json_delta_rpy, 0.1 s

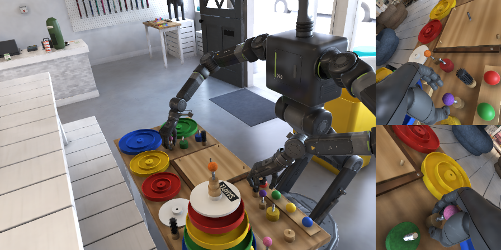R 497 -367 23, 0 0 -100, 91 41 0, 20, tips 15 29 124, 24 65 125, 6 64 125, -10 40 60, -21 40 55. L 351 214 110, 0 0 -100, -73 69 0, 39, tips 15 -20 124, 24 -74 125, 7 -74 125, -10 -40 66, -21 -39 60. Base. Camera 890 879 845, -33 -81 -48, -90 42 -10

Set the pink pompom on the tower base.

{"right": {"position": {"x": -1.0, "y": 1.2, "z": 8.7}, "rotation": {"roll": 0.0, "pitch": 0.0, "yaw": 1.0}, "grip": 0.06, "ring": {"ring_x": 0.1, "ring_y": 0.5, "ring_z": -1.4}}}
